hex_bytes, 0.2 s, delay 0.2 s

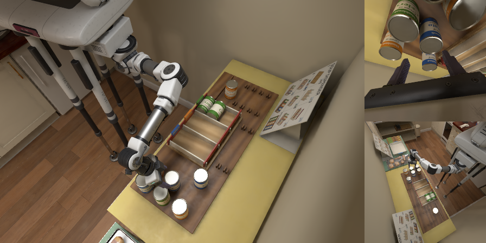R -127 920 342, 43 90 5, -24 7 97, 74. Base. Camera 1093, -5 83 55, 100 6 0

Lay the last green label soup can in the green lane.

8B57BF8A07FC77C84853D800800800
